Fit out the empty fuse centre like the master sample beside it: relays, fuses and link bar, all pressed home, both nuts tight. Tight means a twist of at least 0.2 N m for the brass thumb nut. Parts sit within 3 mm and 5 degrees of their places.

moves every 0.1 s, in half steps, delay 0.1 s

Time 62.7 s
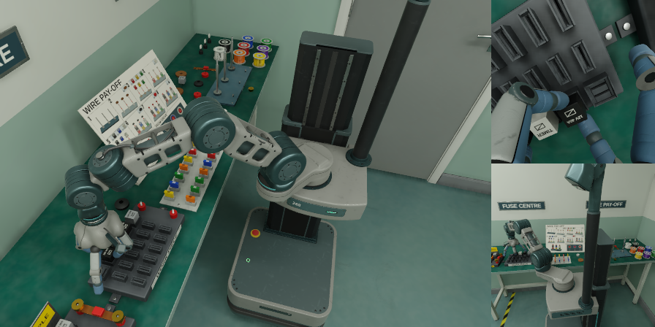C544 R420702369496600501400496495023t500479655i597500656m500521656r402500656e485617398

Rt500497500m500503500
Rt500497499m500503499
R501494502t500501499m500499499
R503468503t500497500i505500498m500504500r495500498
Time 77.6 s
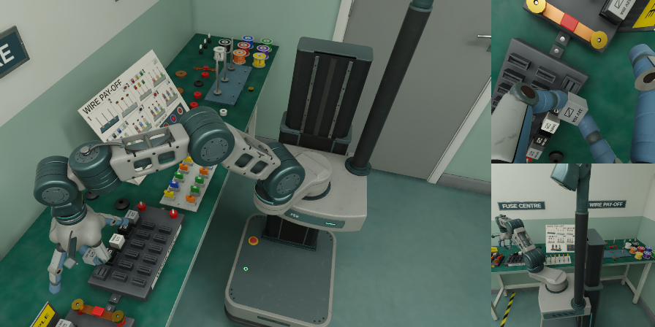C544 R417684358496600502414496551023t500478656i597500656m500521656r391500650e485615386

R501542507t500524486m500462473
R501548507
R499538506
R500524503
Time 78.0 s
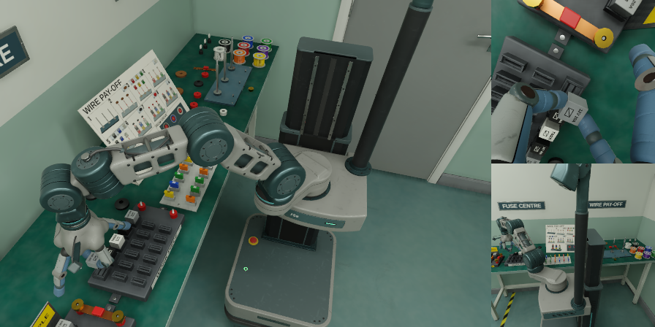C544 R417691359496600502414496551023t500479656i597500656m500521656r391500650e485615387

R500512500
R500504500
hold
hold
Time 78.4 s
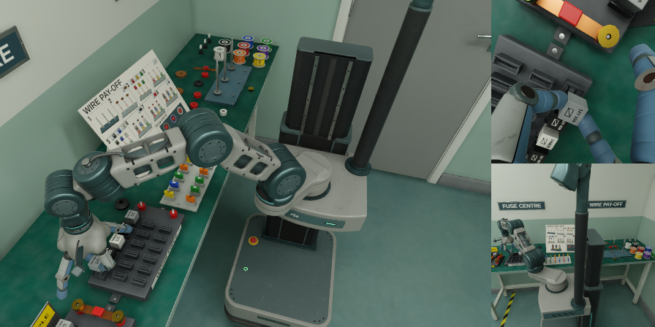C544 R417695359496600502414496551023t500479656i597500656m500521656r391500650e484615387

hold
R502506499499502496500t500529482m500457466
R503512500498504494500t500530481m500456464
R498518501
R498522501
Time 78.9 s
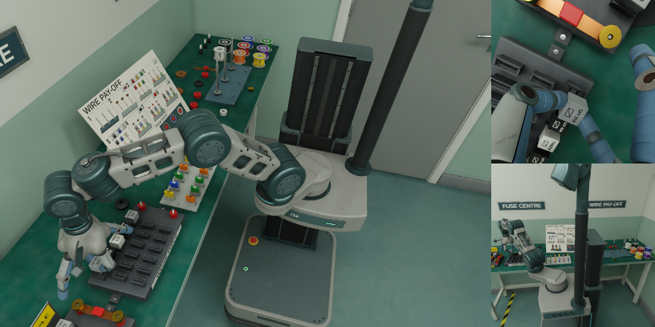C544 R417696359498600501415498552023t500479656i597500656m500521656r391500650e483616387

R500526500
R500528500
R500530500
R500534500
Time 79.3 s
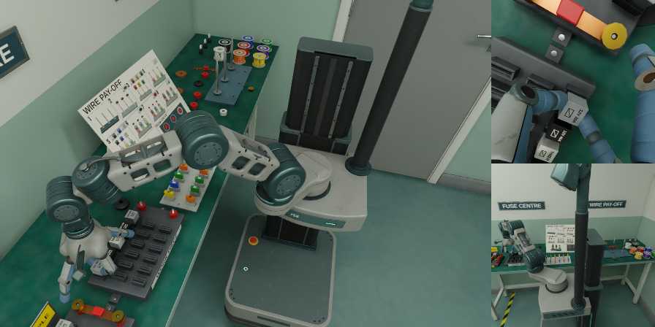C544 R417700359499600501415498552023t500479656i597500656m500521656r391500650e482618387

R501532502t500530480m500457465
hold
hold
hold
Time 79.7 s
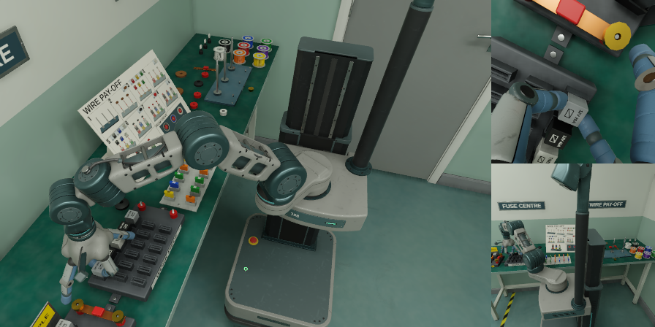C544 R417702359498600500415498552022t500479655i597500656m500520655r391500650e482618387

R500510500t500524487m500465477
R500500500t500508496m500487494
R500498500t500499500m500501500
R500498500t500497500m500503500
Rt500497500m500503500
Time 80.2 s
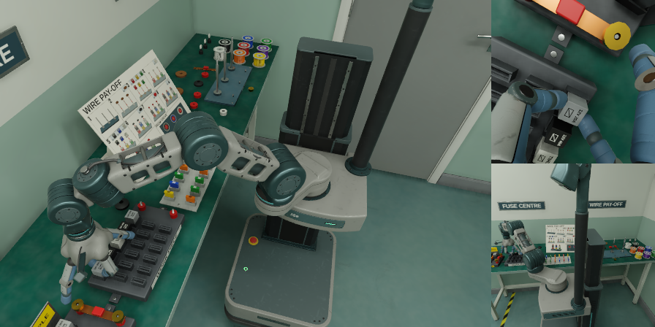C544 R417702359499600501415498552025t500477656i597500656m500522656r391500650e482618387

R501494502
R501460504500502500500
R507426515500504500500t500499500i508500496m500502500r496500497
R522428549497516500500t500498501i513500493m500503501r492500494
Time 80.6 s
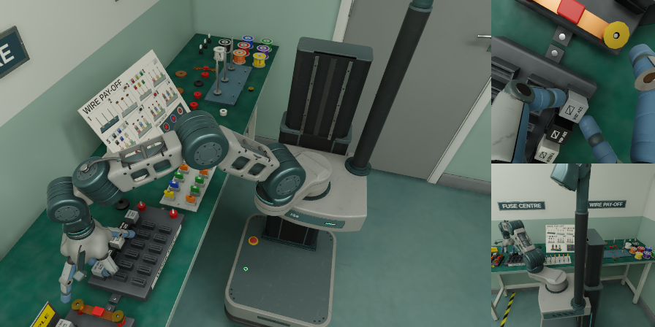C544 R417699360499600501415499553031t500474656i597500656m500524656r391500650e483617387

R533452579496524501500t500497501i515500491m500504501r490500492
R527478563497518500500t500497501i514500491m500504501r490500492
R512492524500508500500i512500492
Rt500498501i509500493r495500495
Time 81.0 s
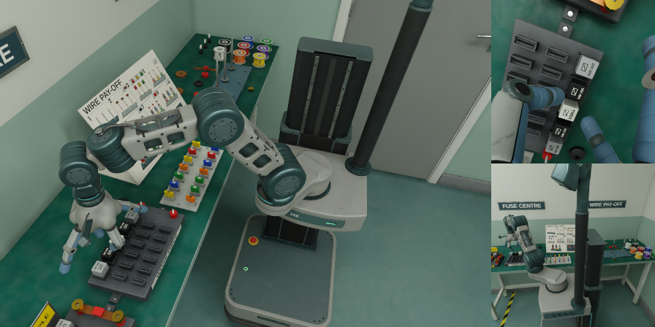C544 R423687372498600499422499563037t500472657i612500647m500528657r382500643e491607395

Ri508500494
hold
R510502525498508501500t500510500i504500497m500490500
R529506574497522503500t500508497i499500500m500489496r501500500
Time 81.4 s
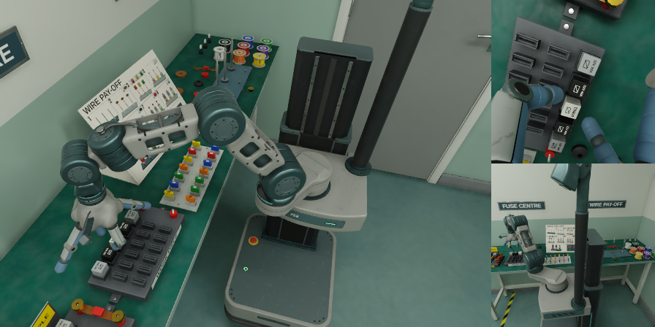C544 R423688372498600499423499563040t500470658i622500640m500529657r377500639e491607395

R546508612497532503500t500504500i501500499m500497501r499500499
R552508622497536503500t500504500m500497501
R551508618497536503500t500502501m500500502
R553508619497536505500t500502499m500497499
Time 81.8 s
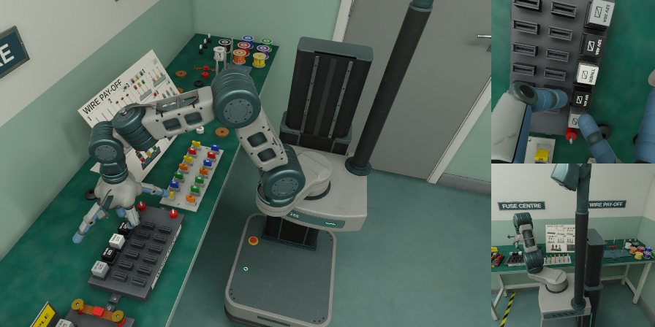C544 R431689391496600497437499578026t500477657i624500638m500522657r376500638e501600403

R554508621498536504500t500513493i496500504m500478489r504500504
R551508621498538504500t500499500i499500500m500499500r501500500
R550510619498538504500t500506498i497500503m500490495r503500502
R551510621498536504500t500510495i496500503m500485491r504500503
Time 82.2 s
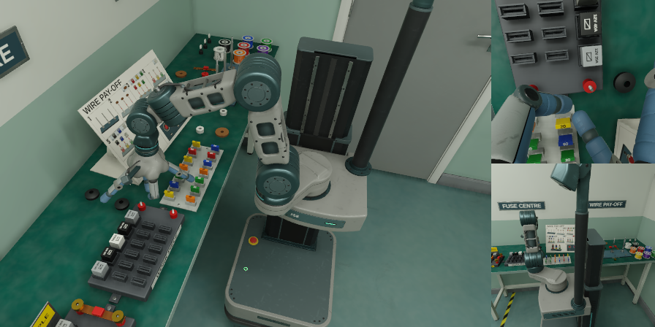C544 R441691416491600496460500592005t500486653i623500640m500510652r378500640e512595411

R553508619500536503500t500498501i501500499m500502501r499500499
R553508619500538503500t500500501i499500501m500498500r502500502
R551508618501538504500t500491505i504500497m500514507r496500497
R550510619501536504500
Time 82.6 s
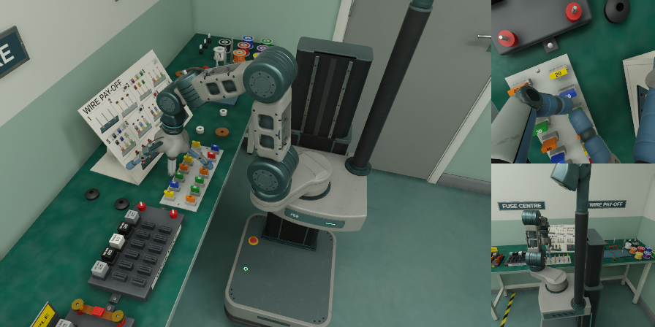C544 R452693441487599498486500599004t500486654i622500640m500508652r378500640e518594416

R550510616501536504500m500510505
R548508613501534504500
R544506599501530504500
R536506579503524503500
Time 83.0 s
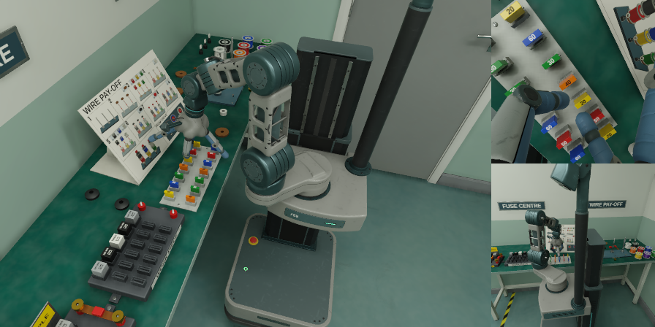C544 R463695466483598502512500599019t500480657i624500638m500519657r376500638e518593421

R523504551501516502500
R510502522500508500500
hold
hold
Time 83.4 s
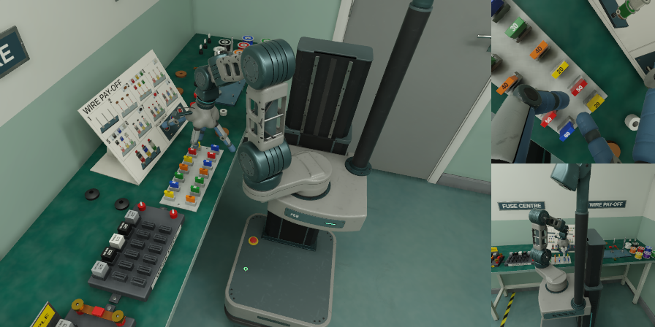C544 R468696478481598504524501597020t500480657i624500638m500519658r376500638e517594426

hold
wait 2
R499500498
hold
hold
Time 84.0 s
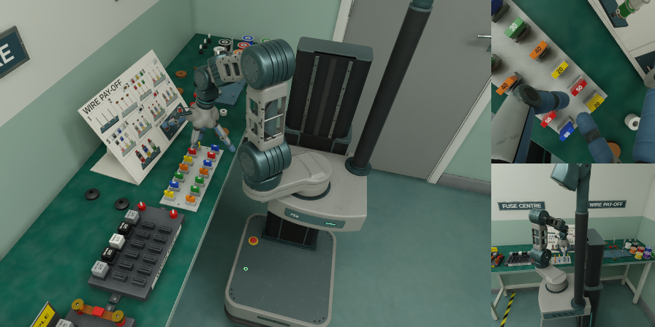C544 R468696478481598504524500597020t500480657i624500638m500519658r376500638e517594426

hold
R481524505
R463548509
R468554508
R485544504t500505500m500495500
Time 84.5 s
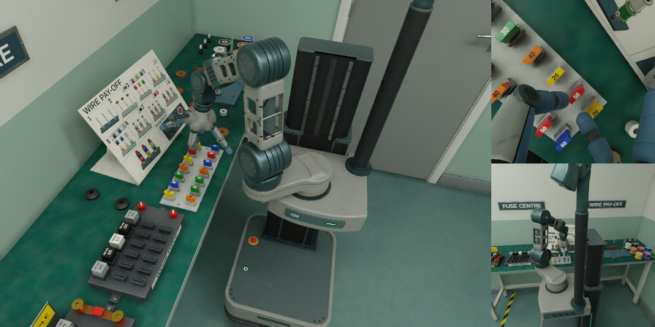C544 R464701479482598504524501597020t500480657i624500638m500519658r376500638e513594431

R498528501
R500514500t500505500m500495500
Rt500505500m500495500
R500498500t500505500m500495500
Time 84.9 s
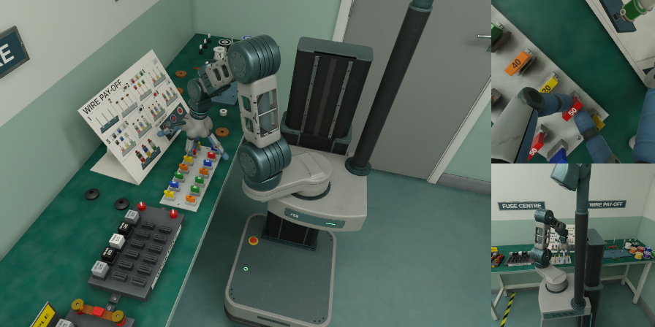C544 R462707479482598504524500597011t500485657i624500638m500515658r376500638e509596435

R500498500t500505500m500494500
R500494500t500505497m500491495
R499460496t500515490i497500503m500475483r503500503
R497426487t500524483i494500505m500463470r506500506
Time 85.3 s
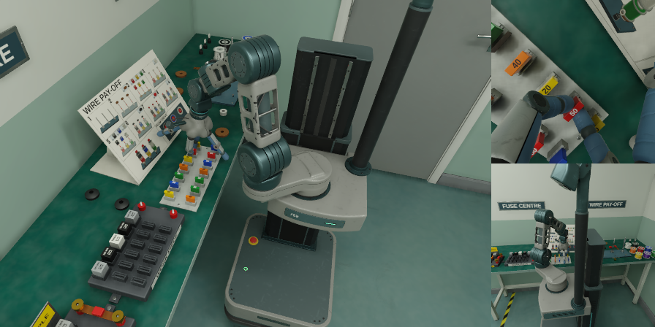C544 R462707479482598504524500597005t500488658i624500638m500512659r376500638e510596435

R488420450t500525482i493500506m500462468r507500506
R478438415502500499500i493500505r508500506
R470466386i493500505r507500506
R466488376i493500505r507500505
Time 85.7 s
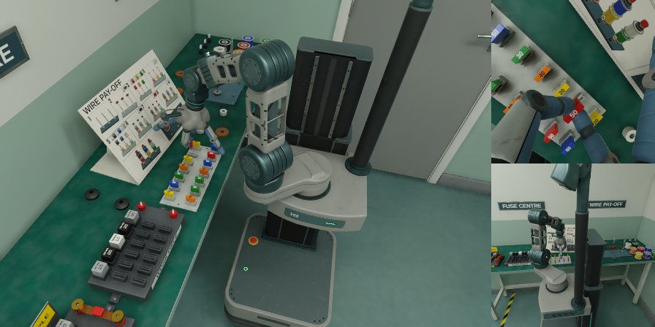C544 R460692470481598505524500597001t500490656i617500644m500510657r383500644e517594422

R467500373500500500500i493500505r507500505
R467502373i493500505r506500504
R468500371i493500504r506500504
R467500373500500500500i493500504
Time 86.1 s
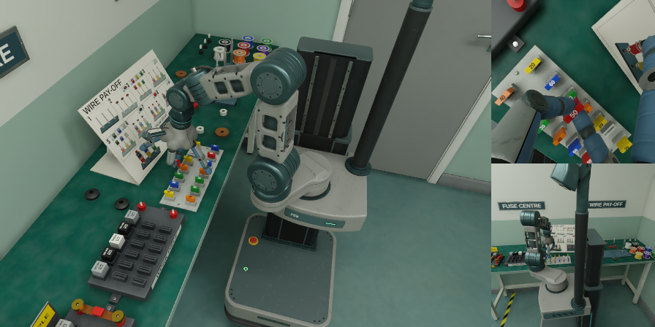C544 R453691443482598506525499597001t500490656i609500650m500510657r391500650e522593412

R467500373
R467500373502500499500i494500503
R467500373
R464500372
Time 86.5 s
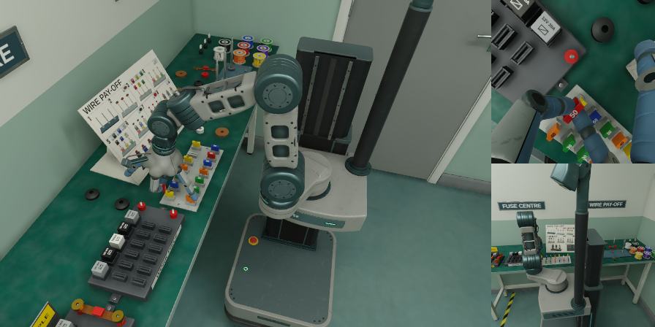C544 R446691417483598507525498597001t500490656i602500654m500510657r395500653e521594406

R465500374i497500501m500462468
R467500373501500502500
R467500373
R467500373
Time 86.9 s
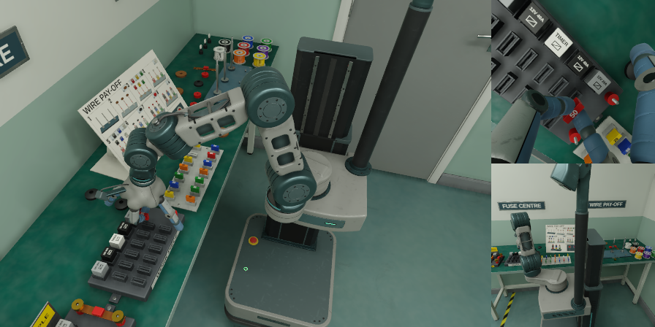C544 R438691390483598508525497597001t500490656i598500655m500510657r395500653e514597397

R469502379
R472504389
R476512414501498502500
R482520440
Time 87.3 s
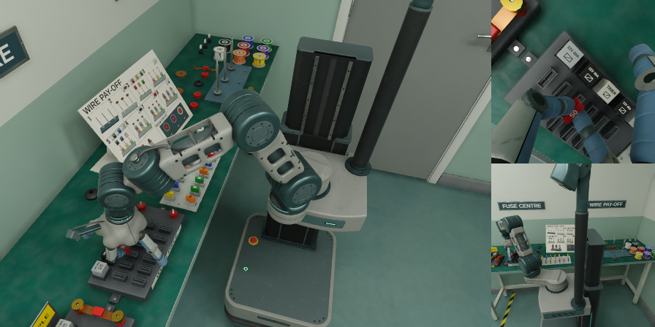C544 R432691364483598508526496597001t500490656i597500656m500510657r395500653e506604385

R490518469
R498510491
hold
hold
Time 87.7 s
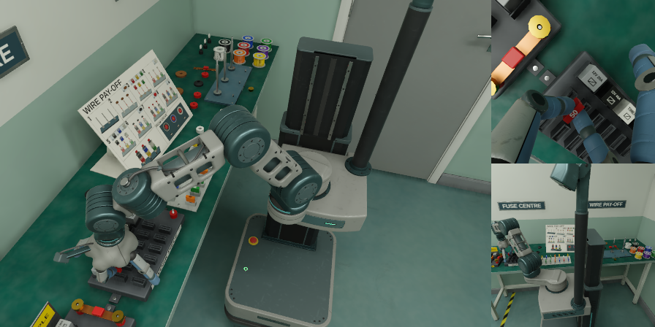C544 R430695356482598509525496597001t500490656i597500656m500510657r395500653e502608380

hold
R500508500t500526481m500459463
R502516499500500497500t500528479m500456459
R502520499t500529479m500456458
